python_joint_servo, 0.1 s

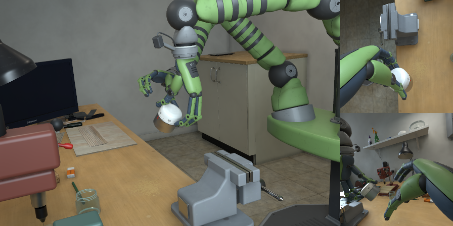R joints 5 30 11 113 135 40 -133, 711 -36 211, 35 78 -52, 83 -1 55, 88, tips 15 -11 143, 23 92 144, 6 92 144. L joints -15 44 -3 59 -15 82 135, 753 114 205, 28 -56 -78, 40 -67 62, 62, tips 15 -4 146, 23 -80 144, 6 -81 144. Torso joints 323. Camera 1087 916 413, -37 -90 -24, -91 40 -7
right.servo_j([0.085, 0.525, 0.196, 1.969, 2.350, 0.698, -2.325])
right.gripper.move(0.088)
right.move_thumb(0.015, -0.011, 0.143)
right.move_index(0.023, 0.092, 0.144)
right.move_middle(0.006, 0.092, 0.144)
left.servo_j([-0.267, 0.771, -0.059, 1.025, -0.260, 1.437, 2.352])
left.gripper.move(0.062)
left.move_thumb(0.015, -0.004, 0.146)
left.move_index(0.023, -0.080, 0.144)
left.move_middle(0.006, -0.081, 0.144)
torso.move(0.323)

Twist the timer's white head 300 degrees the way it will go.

right.servo_j([0.098, 0.642, 0.220, 1.908, 2.344, 0.857, -2.331])
right.move_thumb(0.015, -0.010, 0.142)
right.move_middle(0.006, 0.093, 0.144)
left.servo_j([-0.197, 0.764, -0.026, 1.002, -0.119, 1.456, 2.416])
left.gripper.move(0.047)
left.move_thumb(0.016, -0.030, 0.148)
left.move_index(0.021, -0.059, 0.139)
left.move_middle(0.006, -0.069, 0.142)
